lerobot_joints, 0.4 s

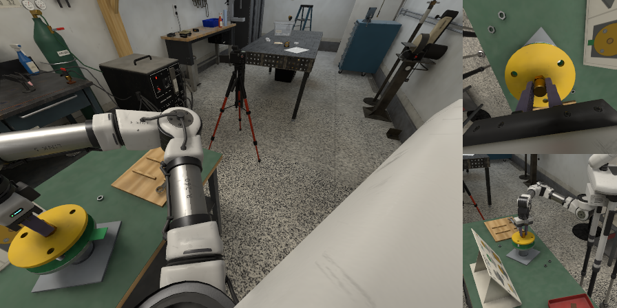R joints 30 103 -78 110 -74 97 -40, 642 205 172, -1 0 -100, 85 53 -1, 24. Torso joints 677. Base. Camera 238 -48 573, 59 -43 -68, -59 -81 0
{"j1.pos": 29.6, "j2.pos": 102.5, "j3.pos": -77.8, "j4.pos": 109.6, "j5.pos": -73.7, "j6.pos": 97.1, "j7.pos": -39.9, "grip.pos": 21, "t1.pos": 676.9, "forward.pos": 0.0, "left.pos": 0.0, "turn_left.pos": 0.0}

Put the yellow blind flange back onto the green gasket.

{"j1.pos": 29.6, "j2.pos": 102.9, "j3.pos": -77.7, "j4.pos": 110.0, "j5.pos": -73.5, "j6.pos": 97.0, "j7.pos": -38.3, "grip.pos": 0, "t1.pos": 677.4, "forward.pos": -0.2, "left.pos": 0.1, "turn_left.pos": 0.0}
